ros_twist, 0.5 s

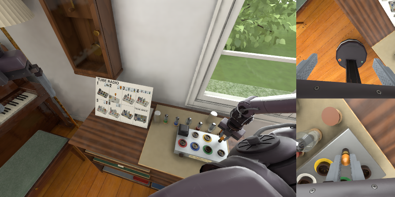R 218 -592 114, 0 0 -100, -98 -18 0, 17. L 493 136 549, 0 0 -100, 0 -100 0, 110. Base. Head -29 46. Camera 125 -42 797, 61 -33 -72, -48 -88 0

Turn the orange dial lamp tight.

right_twist: {linear: {x: -0.001, y: -0.003, z: 0.002}, angular: {x: 0.00, y: 0.00, z: -0.24}}
right_gripper: {position: 0.007}
left_twist: {linear: {x: 0.000, y: 0.000, z: 0.000}, angular: {x: 0.00, y: 0.00, z: 0.00}}
left_gripper: {position: 0.110}
cmd_vel: {linear: {x: 0.000, y: 0.000}, angular: {z: 0.000}}
head: {pan: 0.00, tilt: 0.00}
